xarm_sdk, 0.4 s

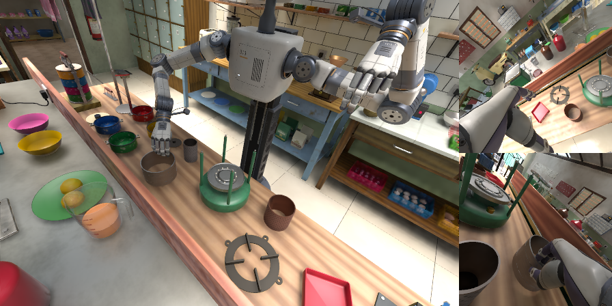R 528 -132 82, 19 18 -97, 70 67 26, 0, tips 18 44 122, 20 57 125, 5 52 123, -12 51 121, -27 56 109. L 349 442 485, 0 0 -100, -100 0 0, 96, tips 15 12 123, 24 -105 124, 6 -106 125, -10 -40 66, -21 -39 60. Base. Camera 948 474 688, -65 -42 -64, -60 79 9
right.set_servo_cartesian([527.8, -132.2, 81.6, 165.2, 0.1, 133.5])
right.set_gripper_position(0)
right.move_thumb(17.7, 44.2, 121.6)
right.move_index(20.3, 56.8, 125.2)
right.move_middle(4.7, 52.0, 122.5)
right.move_ring(-12.2, 50.6, 121.1)
right.move_little(-27.1, 55.9, 109.0)
left.set_servo_cartesian([349.1, 441.7, 484.6, -180.0, 0.1, -90.1])
left.set_gripper_position(850)
left.move_thumb(15.1, 12.3, 123.0)
left.move_index(23.9, -105.4, 124.4)
left.move_middle(5.9, -106.2, 125.3)
left.move_ring(-9.7, -39.9, 65.9)
left.move_little(-21.2, -38.9, 59.5)
base.move(0.0, 0.0, 0.0)

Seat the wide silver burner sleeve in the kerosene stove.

right.set_servo_cartesian([527.6, -132.5, 178.2, 165.9, 0.4, 140.5])
right.move_thumb(19.7, 77.2, 101.5)
right.move_index(19.4, 29.9, 111.1)
right.move_middle(4.9, 45.5, 119.2)
right.move_ring(-11.6, 47.1, 119.2)
right.move_little(-27.1, 54.5, 108.5)
left.set_servo_cartesian([374.1, 430.1, 393.6, -180.0, 0.0, -91.7])
left.move_thumb(15.0, 12.0, 123.1)
left.move_index(23.5, -105.5, 124.3)
left.move_middle(5.5, -106.2, 125.3)
left.move_ring(-9.8, -40.2, 66.0)
left.move_little(-20.6, -39.3, 60.0)
base.move(0.0, 0.1, 0.0)
